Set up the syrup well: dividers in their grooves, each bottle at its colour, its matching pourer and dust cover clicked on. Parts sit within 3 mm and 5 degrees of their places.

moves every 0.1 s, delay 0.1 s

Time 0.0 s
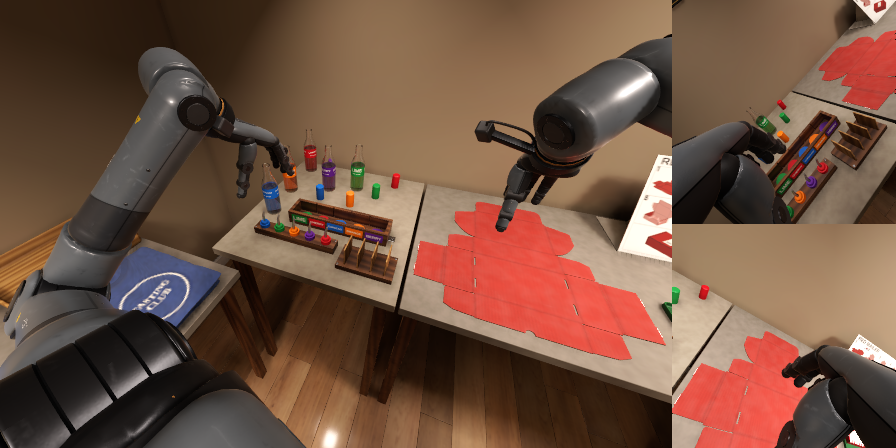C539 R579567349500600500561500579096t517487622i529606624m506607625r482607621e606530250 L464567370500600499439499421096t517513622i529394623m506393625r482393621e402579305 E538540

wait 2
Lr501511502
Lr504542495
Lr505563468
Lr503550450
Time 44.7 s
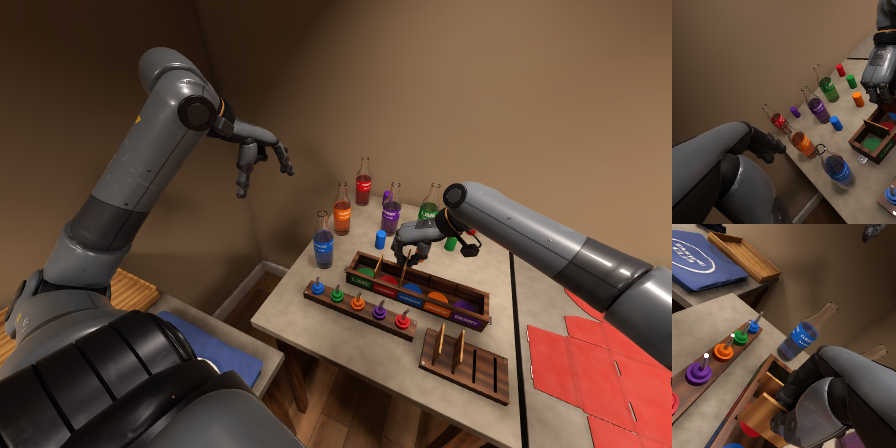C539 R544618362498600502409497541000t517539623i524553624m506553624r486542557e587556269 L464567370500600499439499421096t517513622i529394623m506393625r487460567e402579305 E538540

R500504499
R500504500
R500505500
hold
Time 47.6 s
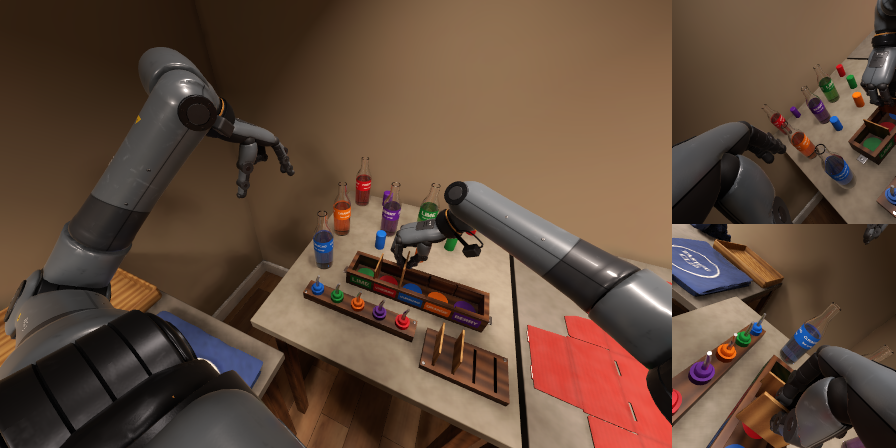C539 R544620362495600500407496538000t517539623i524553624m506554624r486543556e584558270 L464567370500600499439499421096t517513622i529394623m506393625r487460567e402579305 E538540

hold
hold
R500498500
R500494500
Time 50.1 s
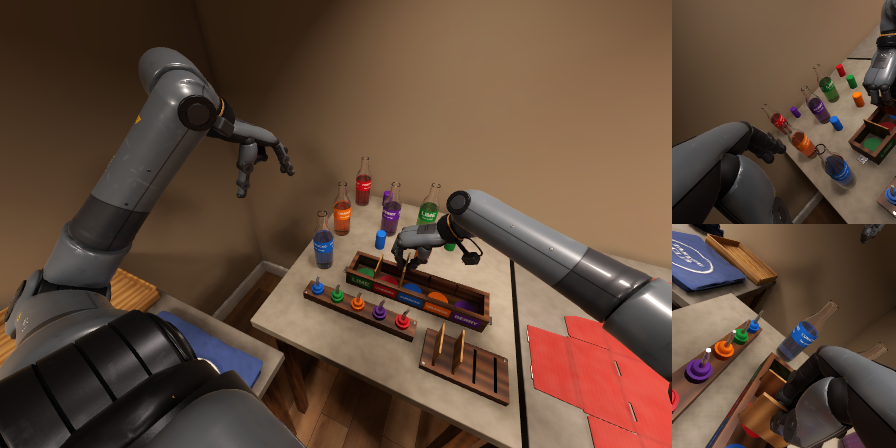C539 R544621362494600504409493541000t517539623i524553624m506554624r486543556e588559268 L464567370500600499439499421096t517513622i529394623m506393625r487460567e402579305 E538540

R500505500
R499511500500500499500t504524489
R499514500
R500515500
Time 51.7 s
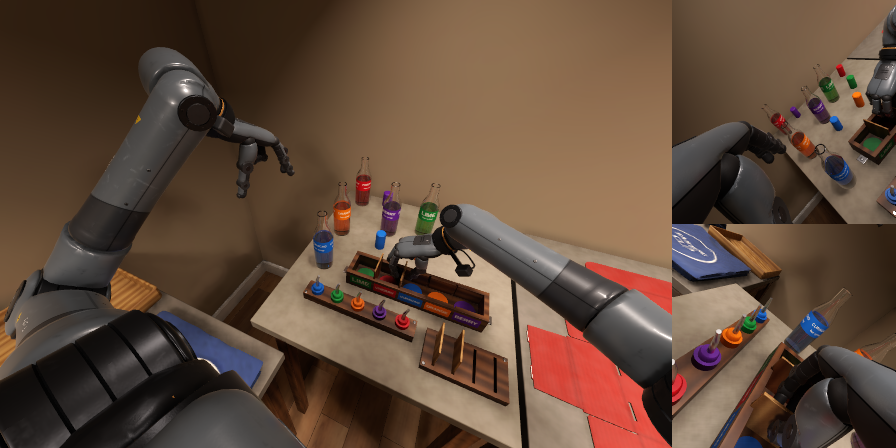C539 R544630362495600504409494541016t516531623i525563625m506562624r487542561e586563268 L464567370500600499439499421096t517513622i529394623m506393625r487460567e402579305 E538540

Rr500499504
Rr500499503
hold
hold
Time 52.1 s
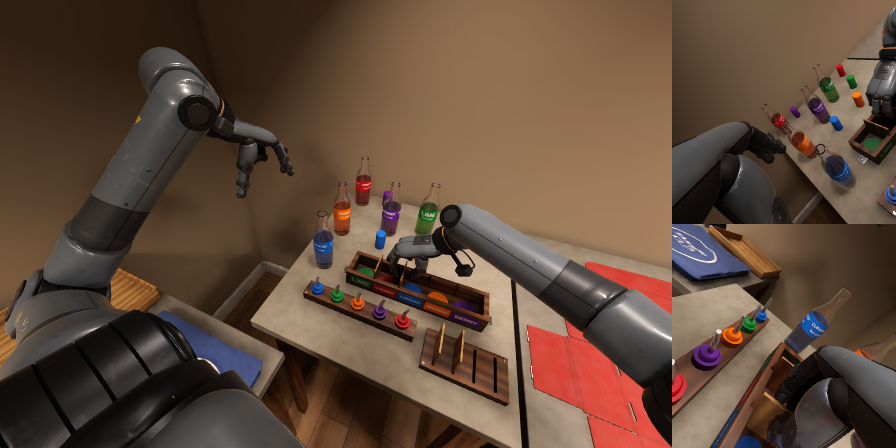C539 R544630362495600504409494541016t516531623i525563625m506563624r487540566e586563268 L464567370500600499439499421096t517513622i529394623m506393625r487460567e402579305 E538540

hold
hold
R500498500
R500491500
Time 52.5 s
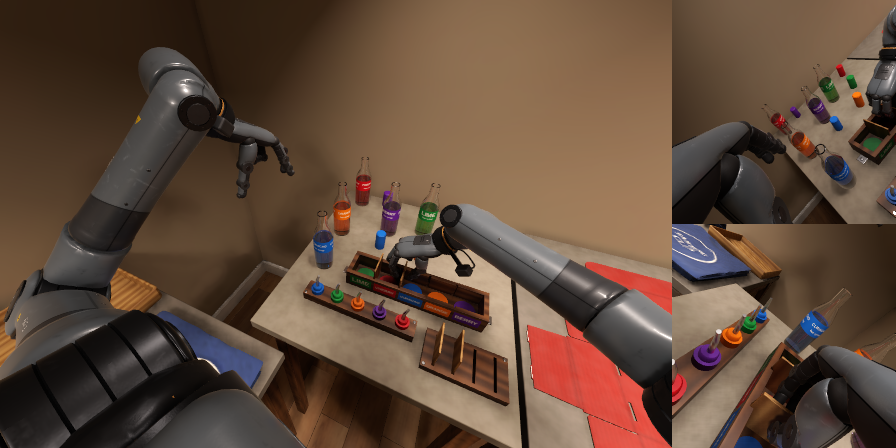C539 R544630362495600504409494541016t516531623i525563625m506563624r487540566e586563268 L464567370500600499439499421096t517513622i529394623m506393625r487460567e402579305 E538540

R500482499e506488499
R502477497e509485498
R504477493e514486493
R509481480499500500500e525488485
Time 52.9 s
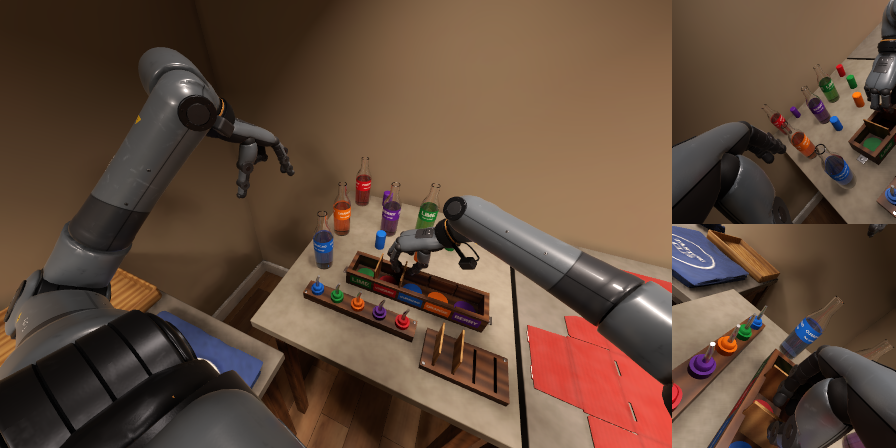C539 R544623361495600504409494541016t516531623i525563625m506563624r487540566e588559267 L464567370500600499439499421096t517513622i529394623m506393625r487460567e402579305 E538540

R515486467e536488473
R519490458e539489466
R521492453499500501500e538488460
R521494451
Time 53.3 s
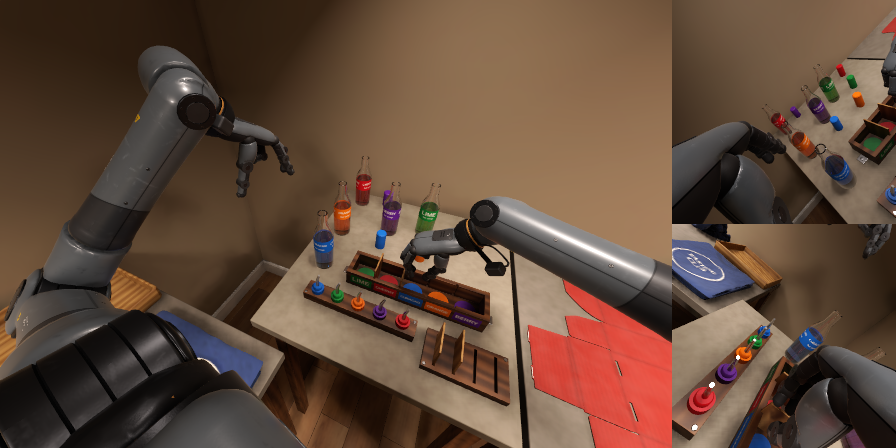C539 R550616349496600504409494541016t516531623i525563625m506563624r487540566e602553257 L464566370500600499439499421096t517513622i529394623m506393625r487460567e402579305 E538540

R521497451
R521498452
R521501453e521493458
R518505461e514494465
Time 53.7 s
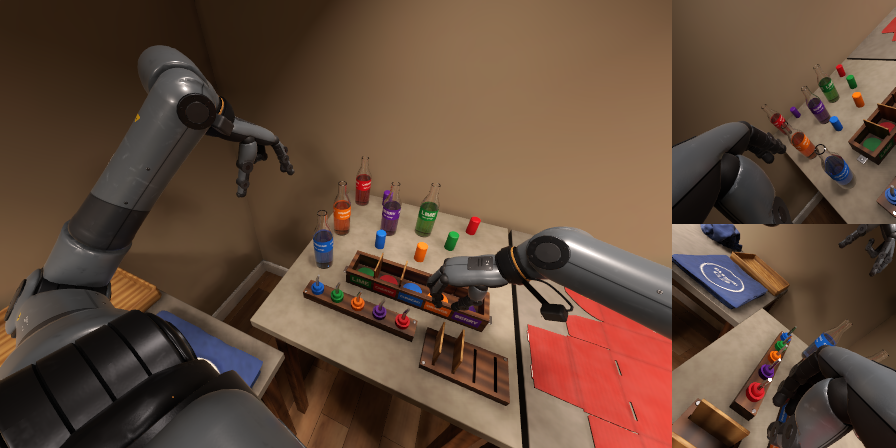C539 R561614325495600504409494541016t516531623i525563625m506563624r487540566e618548232 L464566370500600499439499421096t517513622i529394623m506393625r487460567e402579305 E538540

R513510470
R507514483498499500500
R502515495
R500510500
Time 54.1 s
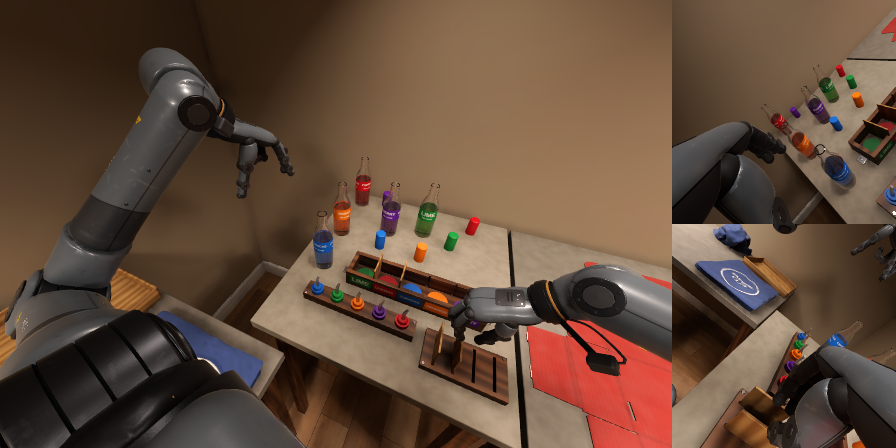C539 R565619314495600503409494541016t516531623i525563625m506563624r487540566e620550226 L464567370500600499439500421096t517513622i529394623m506393625r487460567e402579305 E538540

hold
hold
R500500500
hold
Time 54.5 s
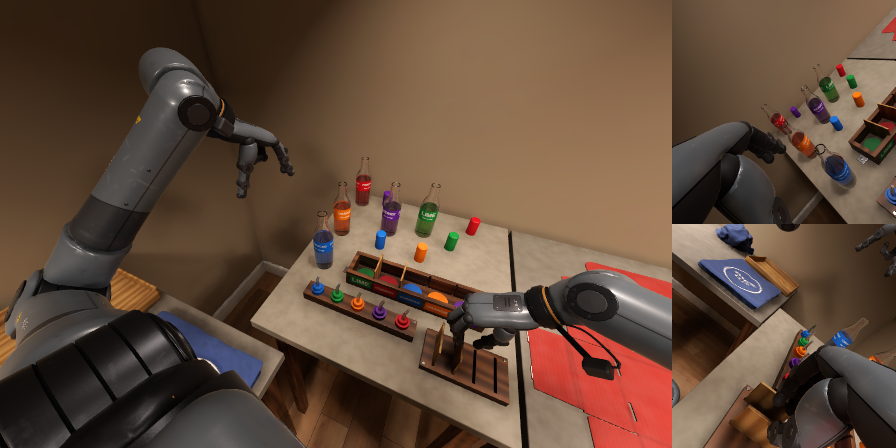C539 R565621314495600502409494541016t516531623i525563625m506563624r487540566e620550226 L464567370500600499439499421096t517513622i529394623m506393625r487460567e402579305 E538540

hold
R500506500
R500512500500501500500
R500516500
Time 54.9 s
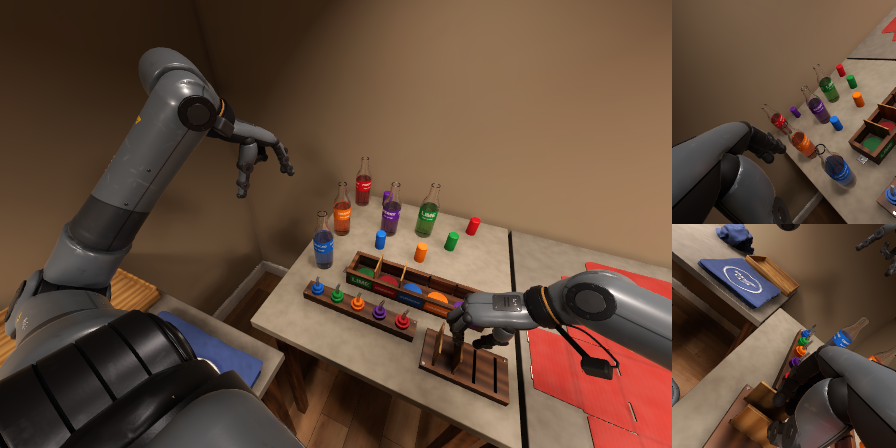C539 R565623314495600502409495541016t516531623i525563625m506563624r487540566e620552226 L464567370500600499439499421096t517513622i529394623m506393625r487460567e402579305 E538540

R500518499
R500517499
R500512500e499503503
R500506500
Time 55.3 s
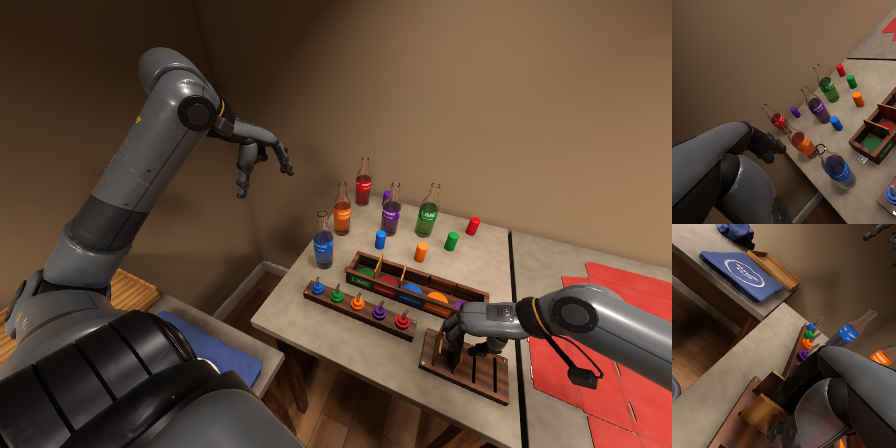C539 R565629314495600502409495541016t516531623i525563625m506563624r487540566e620555227 L464567370500600499439499421096t517513622i529394623m506393625r487460567e402579305 E538540

hold
hold
Rt500504500i499495500m500495500
hold
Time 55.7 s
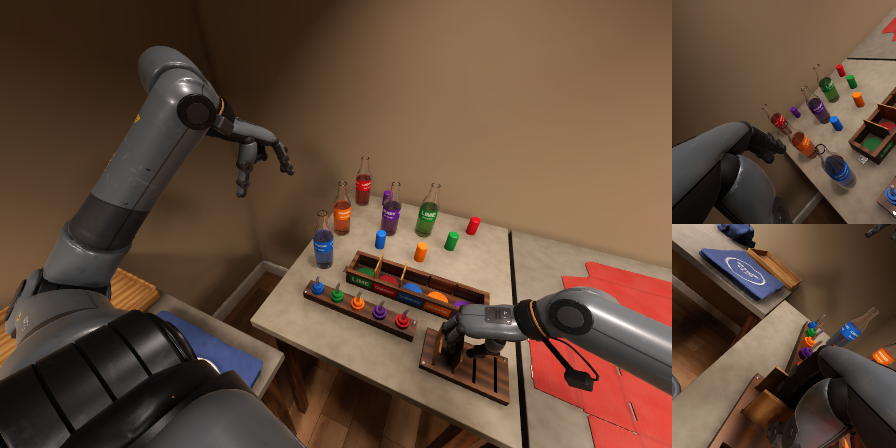C539 R565630314495600502409494541014t516531623i525562625m506562625r487540566e620554227 L464566370500600499439499421096t517513622i529394623m506393625r487460567e402579305 E538540

Rt500504500i499494500m500495500
Rt500504500i499494500m500495500
Ri499494500m500495500
Rt500503500m500495500
